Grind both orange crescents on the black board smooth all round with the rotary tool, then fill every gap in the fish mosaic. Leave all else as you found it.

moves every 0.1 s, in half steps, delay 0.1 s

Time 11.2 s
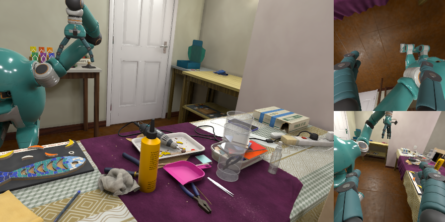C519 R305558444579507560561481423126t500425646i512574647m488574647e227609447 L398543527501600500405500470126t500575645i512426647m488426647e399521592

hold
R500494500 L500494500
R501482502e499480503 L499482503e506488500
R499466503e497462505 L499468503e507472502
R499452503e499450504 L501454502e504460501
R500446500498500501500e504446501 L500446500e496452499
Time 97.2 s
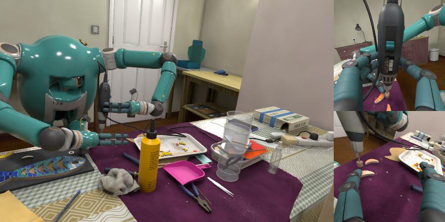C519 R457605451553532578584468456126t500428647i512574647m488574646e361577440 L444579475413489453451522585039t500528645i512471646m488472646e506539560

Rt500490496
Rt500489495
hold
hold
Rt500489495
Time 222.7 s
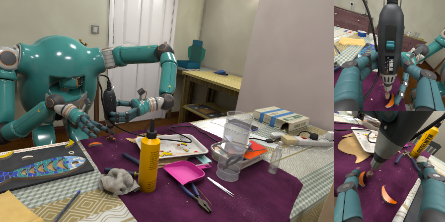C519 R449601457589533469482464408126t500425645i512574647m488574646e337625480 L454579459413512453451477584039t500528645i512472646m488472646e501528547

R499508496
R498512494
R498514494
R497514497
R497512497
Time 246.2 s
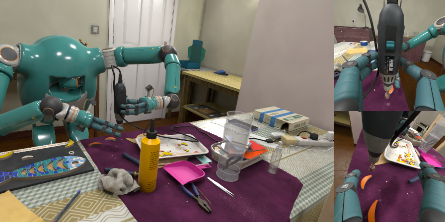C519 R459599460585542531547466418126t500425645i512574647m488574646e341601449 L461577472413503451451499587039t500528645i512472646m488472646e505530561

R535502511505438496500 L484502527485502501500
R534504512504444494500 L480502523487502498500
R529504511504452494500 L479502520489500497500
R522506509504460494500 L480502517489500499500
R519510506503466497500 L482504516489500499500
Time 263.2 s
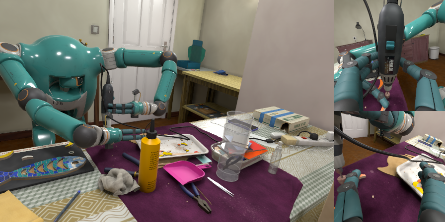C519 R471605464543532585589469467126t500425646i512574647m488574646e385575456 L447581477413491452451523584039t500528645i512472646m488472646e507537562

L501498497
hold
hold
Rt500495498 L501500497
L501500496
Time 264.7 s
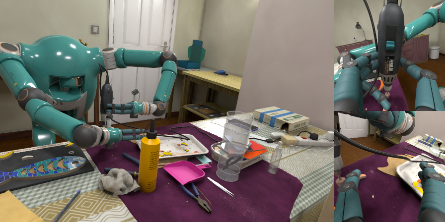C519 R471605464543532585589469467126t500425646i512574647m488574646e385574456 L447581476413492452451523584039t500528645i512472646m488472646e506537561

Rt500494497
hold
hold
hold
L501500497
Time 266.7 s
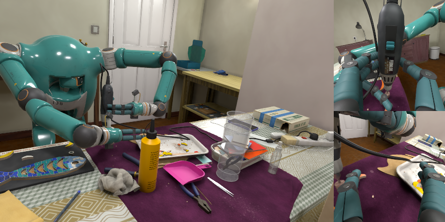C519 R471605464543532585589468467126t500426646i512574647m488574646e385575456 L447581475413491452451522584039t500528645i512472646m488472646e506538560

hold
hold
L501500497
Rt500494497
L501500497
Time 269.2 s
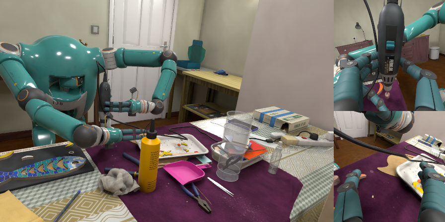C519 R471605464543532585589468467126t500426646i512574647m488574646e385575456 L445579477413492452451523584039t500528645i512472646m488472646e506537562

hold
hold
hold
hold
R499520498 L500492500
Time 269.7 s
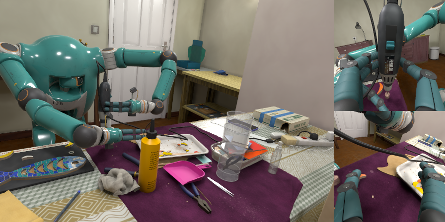C519 R471605464543532585589468467126t500426646i512574647m488574646e385575456 L445579477413492452451523584039t500528645i512472646m488472646e506537562

R500514500 L499488503
R502506499 L492490507
R503496501 L485496511501500497500
R501482502 L486498515501500496500
R497472499498502494500 L491502516503498495500
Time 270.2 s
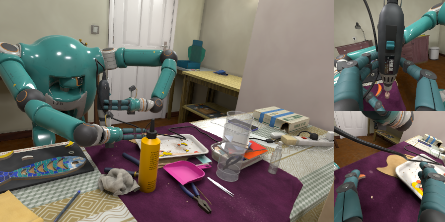C519 R471604464543533584589467467126t500424645i512574647m488574646e384576455 L443578478413492452451523584039t500528645i512472646m488472646e507535564

R482476485499508496500t500501501 L499502517503498495500
R468490473499514498500t500504502 L511500515501500496500
R473504477501512497500 L518498515e499490511
R491508492t500503501 L522500516501500497500
R500508500 L521500514
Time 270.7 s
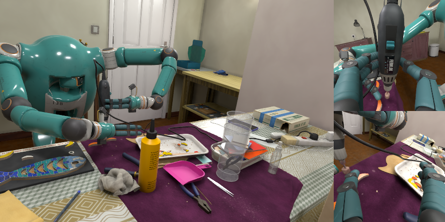C519 R467600460550533580585465461126t500423645i512574647m488574646e373583451 L444578482413497451451524584039t500528645i512472646m488472646e507533568

L514498510501500497500
L506498504
hold
hold
hold
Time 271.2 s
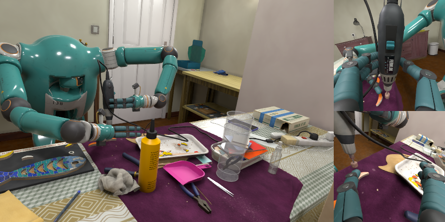C519 R467601460550532580585464461126t500425645i512574647m488574646e373584451 L447578484413499450452524584039t500528645i512472646m488472646e507532571

hold
hold
hold
hold
hold
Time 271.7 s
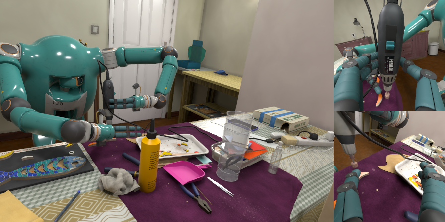C519 R467601460550532580585464461126t500425645i512574647m488574646e373584451 L447578484413499450452524584039t500528645i512472646m488472646e507532571

hold
hold
hold
hold
hold
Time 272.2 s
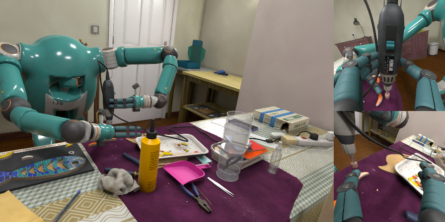C519 R467601460550532580585464461126t500425645i512574647m488574646e373584451 L447579484413499450452524584039t500528645i512472646m488472646e507532571

hold
hold
hold
hold
hold
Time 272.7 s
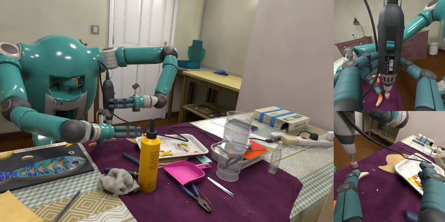C519 R467601460550532580585464461126t500425645i512574647m488574646e373584451 L447579484413499450452524584039t500528645i512472646m488472646e507532571

hold
hold
hold
hold
hold
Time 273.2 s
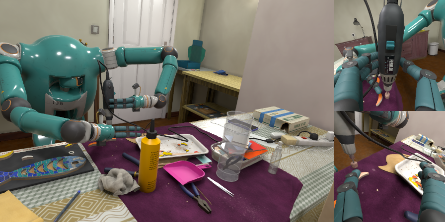C519 R467601460550532580585464461126t500425645i512574647m488574646e373584451 L447579484413499450452524584039t500528645i512472646m488472646e507532571

hold
hold
hold
hold
hold
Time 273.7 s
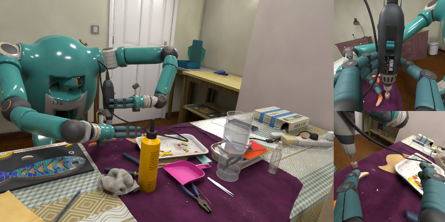C519 R467601460550532580585464461126t500425645i512574647m488574646e373584451 L447579484413499450452524584039t500528645i512472646m488472646e507532571

R498504501
R498508501
R497512499
R499514498
R499514498
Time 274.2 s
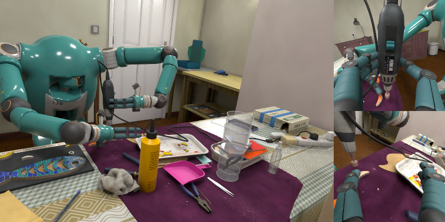C519 R466603460550532580585464461126t500425645i512574647m488574646e373584451 L447579484413499450452524584039t500528645i512472646m488472646e507532571

R499514498
R499518498498500501500
R501522497
R501524496
R501524496
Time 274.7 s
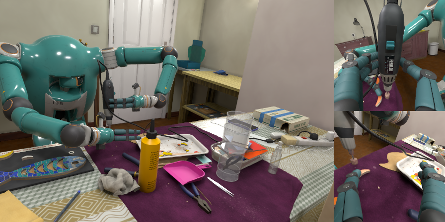C519 R466604460550532581585466461126t500426646i512574647m488574646e375583452 L447578484413499450452524584039t500528645i512472646m488472646e507532571

R499524498t500496499
hold
Rt500494498
hold
Rt500493497
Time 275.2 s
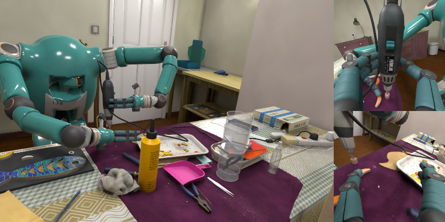C519 R467604459549532581586468460126t500428647i512574647m488574646e376582452 L447578484413499450452524584039t500528645i512472646m488472646e507532571

Rt500492496
hold
Rt500491496
Rt500491496
Rt500491496
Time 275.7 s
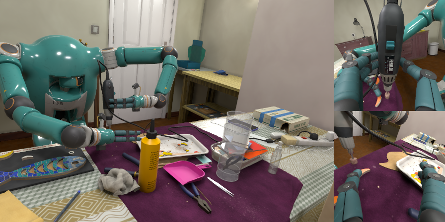C519 R467604459549532581586468460126t500428646i512574647m488574646e376582452 L447578484413499450452524584039t500528645i512472646m488472646e507532571

Rt500490496
Rt500490495
hold
Rt500491496
hold
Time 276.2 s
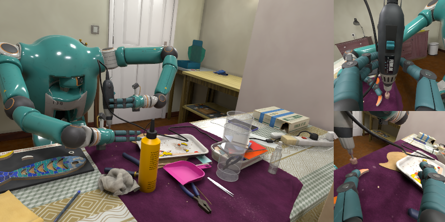C519 R467604459549532581586468460126t500424645i512574647m488574646e376582452 L447578484413499450452524584039t500528645i512472646m488472646e507532571

Rt500493497
Rt500495497
Rt500497498
hold
Rt500498499
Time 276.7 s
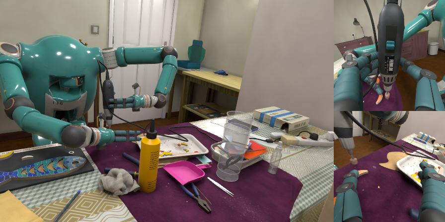C519 R467604459549532581586468460126t500421644i512574647m488574646e376583452 L447578484413499450452524584039t500528645i512472646m488472646e507532571

Rt500498499
Rt500499499
Rt500499500
hold
Rt500499500
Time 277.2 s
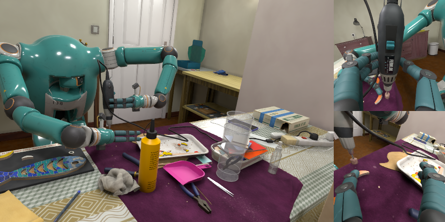C519 R467605459549532581586468460126t500423644i512574647m488574646e376583452 L447578484413499450452524584039t500528645i512472646m488472646e507532571

hold
Rt500499500
hold
hold
Rt500499500 L498504494
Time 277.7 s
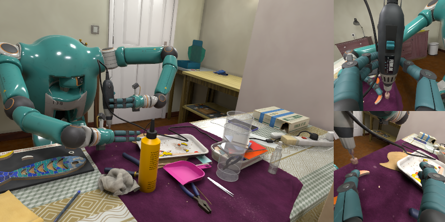C519 R466605459549532581586468460126t500424645i512574647m488574646e376582452 L447578484413499450452524584039t500528645i512472646m488472646e507532571

Rt500500499 L496510489
L497512484
L498512482
Rt500498499 L499508485
L501502491
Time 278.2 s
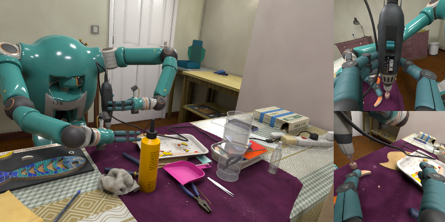C519 R466605459549532581586468461126t500427646i512574647m488574646e376582452 L446580482413499450452524584039t500528645i512472646m488472646e507533567

Rt500496499 L502498493
Rt500495499 L502498493
L502498493
Rt500494498
hold
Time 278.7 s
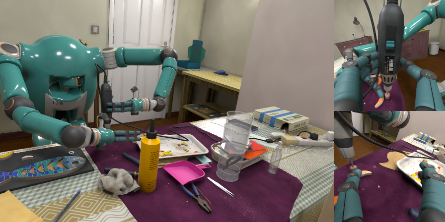C519 R467605459549532581586468460126t500427647i512574647m488574646e376583452 L446581480413499451452524584039t500528645i512472646m488472646e507534566

Rt500493497
hold
hold
Rt500492497 L499498498498500501500
Rt500492496
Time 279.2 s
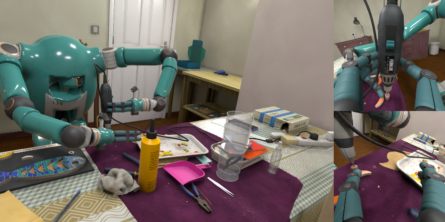C519 R467605459549532581586468460126t500427647i512574647m488574646e376582452 L447581480413499450452524584039t500528645i512472646m488472646e507534566

Rt500492496 L501500497
hold
Rt500492496 L502500499
Rt500491496
L502498499
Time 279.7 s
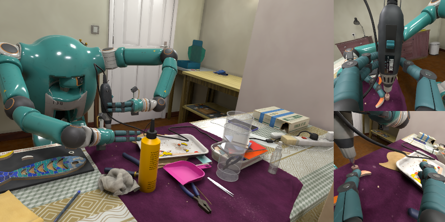C519 R467604459549532581586468460126t500426646i512574647m488574646e376582452 L447581480413498450452524584039t500528645i512472646m488472646e507534566

Rt500491496 L502498499
L502498499
L502500499
L502500499
L502500499
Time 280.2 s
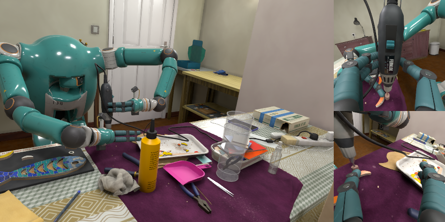C519 R467604459549532581586468460126t500426646i512574647m488574646e376582452 L447581480413498450452524584039t500528645i512472646m488472646e507534566

Rt500491495 L502498499
Rt500490495 L504498499
hold
hold
L502500499
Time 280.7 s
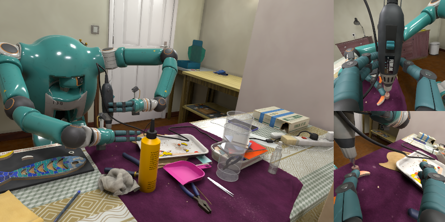C519 R467604459549532581586468460126t500423644i512574647m488574646e376582452 L448581480413498450452524584039t500528645i512472646m488472646e507534566

Rt500494497
Rt500495498 L504500499
hold
Rt500496499 L504498499
Rt500497499
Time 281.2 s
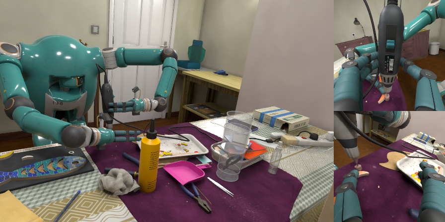C519 R467604459549532581586468460126t500422644i512574647m488574646e376582452 L448581480413498450451524584039t500528645i512472646m488472646e507534566

hold
Rt500498499
Rt500498499
Rt500499499 L500500500
L504500505
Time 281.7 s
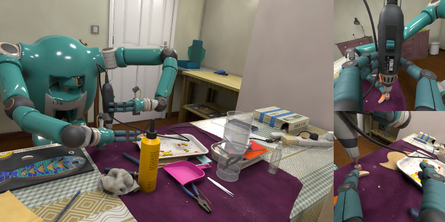C519 R466604459549532581586468461126t500422645i512574647m488574646e376582452 L448581480413498450451524584039t500528645i512472646m488472646e507534566

L506500513
Rt500499500 L508500516
L507500515
hold
L501500502
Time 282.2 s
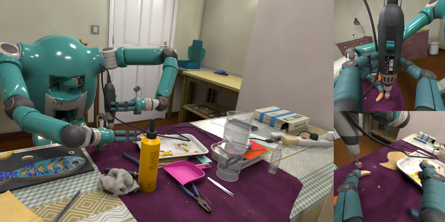C519 R467605459549532581586468461126t500425646i512574647m488574646e376582452 L449581483413498450451524584039t500528645i512472646m488472646e507534569

hold
Rt500496498
hold
hold
Rt500495498
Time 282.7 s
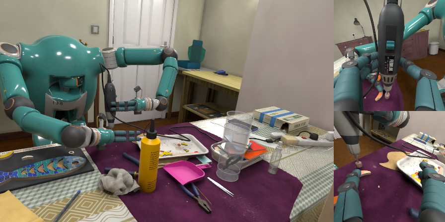C519 R467605459549532581586468461126t500426646i512574647m488574646e376583452 L449581484413498450452524584039t500528645i512472646m488472646e507534569

hold
hold
hold
hold
Rt500495497
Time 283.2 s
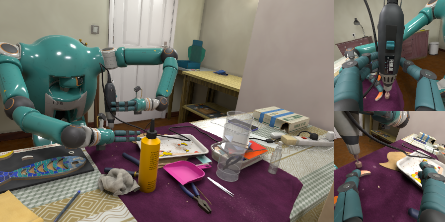C519 R467605459549532581586468460126t500426646i512574647m488574646e376583452 L449581484413498450452524584039t500528645i512472646m488472646e507534569

hold
Rt500494497
Rt500494498
L502498499
L508498497
